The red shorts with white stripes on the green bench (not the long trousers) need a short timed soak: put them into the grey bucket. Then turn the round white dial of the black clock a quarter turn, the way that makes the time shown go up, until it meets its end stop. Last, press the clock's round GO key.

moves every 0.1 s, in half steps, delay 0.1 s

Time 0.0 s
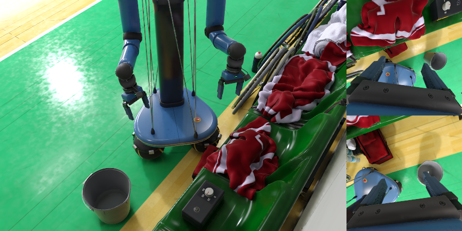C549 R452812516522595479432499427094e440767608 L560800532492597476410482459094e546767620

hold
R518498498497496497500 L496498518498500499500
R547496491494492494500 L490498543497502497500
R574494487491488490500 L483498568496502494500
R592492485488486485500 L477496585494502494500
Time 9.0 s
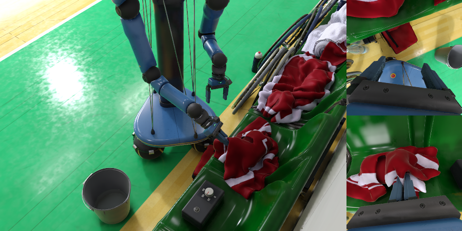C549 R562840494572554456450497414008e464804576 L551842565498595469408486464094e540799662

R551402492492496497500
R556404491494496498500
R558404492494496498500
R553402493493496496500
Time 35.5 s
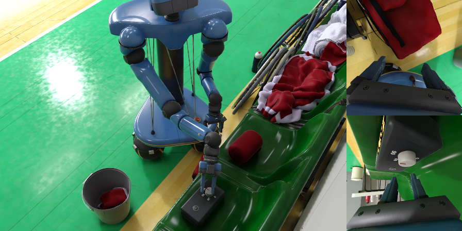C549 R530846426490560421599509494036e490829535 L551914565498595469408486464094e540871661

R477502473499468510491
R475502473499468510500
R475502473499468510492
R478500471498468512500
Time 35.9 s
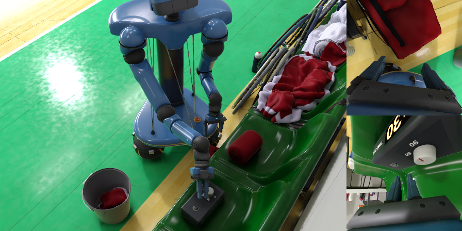C549 R525846419506560420596518521012e481834532 L551914565498595469408486464094e540871661

R477502473498468512496
R479504476497468509500
R482512479497474508495
R487526487498486506500
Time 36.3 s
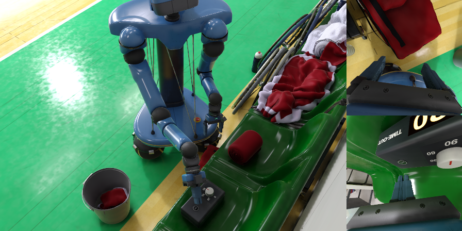C549 R520847413520559422587526542000e474834528 L551914565498595469408486464094e540871662

R494526494499494502500
hold
hold
hold
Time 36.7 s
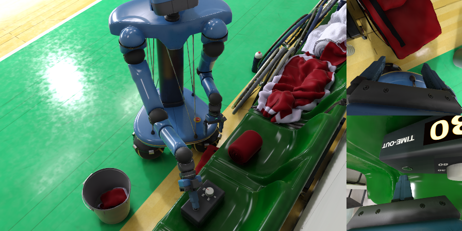C549 R519851412523559423584528546000e473835528 L551914565498595469408486464094e540871662

hold
R500500500
hold
R501500498
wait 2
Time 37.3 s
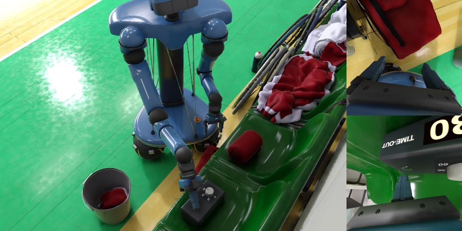C549 R519851412523559423584528546000e473834528 L551914565498595469408486464094e540871662

hold
R499510502500498500500
R501518503
R502518501
R500512500
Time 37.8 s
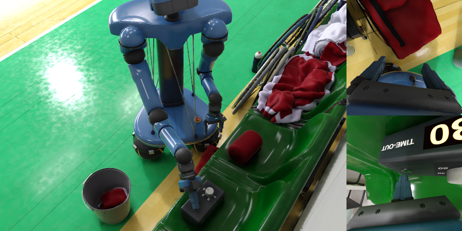C549 R519853412523559423584528547000e473835529 L551914565498595469408486464094e540871662

R500510500
R500508500
hold
hold
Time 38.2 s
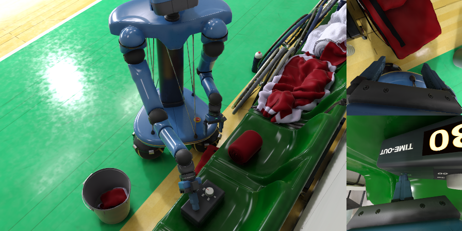C549 R519855412524559423584528547000e473836529 L551914565498595468408486464094e540871662

hold
R499484502501500498500
R497462508502502494524
R482450528503504491500
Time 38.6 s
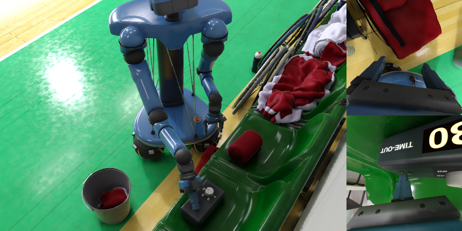C549 R519853412524559423584527547000e473836529 L551914565498595469408486464094e540871662

R464456551504506489540
R452476568503508491540
R447492575503508491540
R447500575503506491540
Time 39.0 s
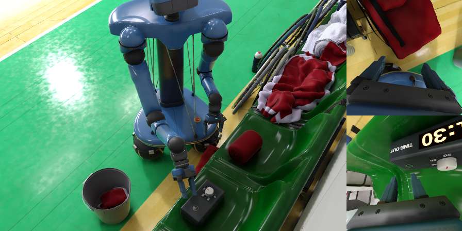C549 R511845424525559423588519543044e469845534 L551914565498595469408486464094e540871661

R448500571503506491540
R456500561503506492529
R468500546502504494500
R483500524
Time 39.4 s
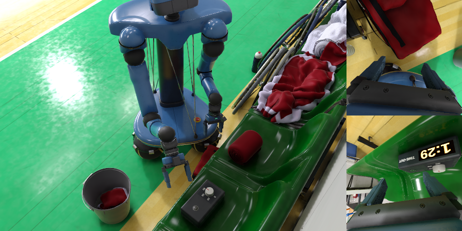C549 R500845438525558423591512539094e463858543 L551914565498595469408486464094e540871661

R496500507
hold
hold
hold
hold
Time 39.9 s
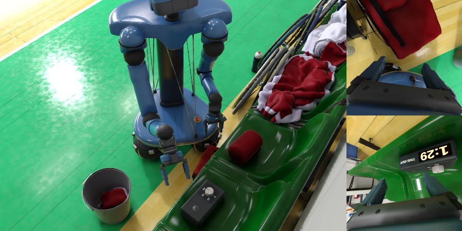C549 R499845440526559423591511539094e461859545 L551914565498595469408486464094e540871661

hold
hold
hold
hold
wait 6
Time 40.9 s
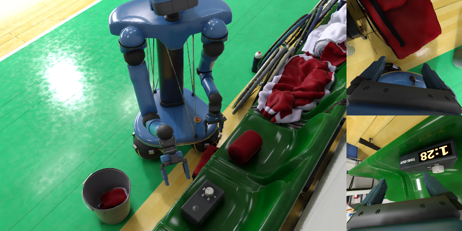C549 R499845440526559423591511539094e461859545 L551914565498595469408486464094e540871661

done
